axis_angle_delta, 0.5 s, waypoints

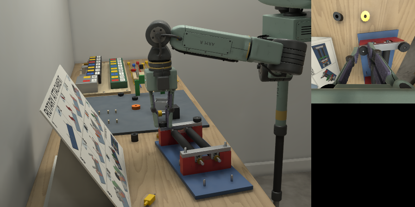R 727 227 87, 0 0 -100, -99 14 0, 22. Base. Camera 1058 1336 483, -26 -92 -29, -96 29 -5

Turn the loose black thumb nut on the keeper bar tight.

position: -0.1 -0.1 0.1; rotation: 0.00 0.01 -1.00 63.2; gripper: 3.3
base: 0.0 0.0 0.0
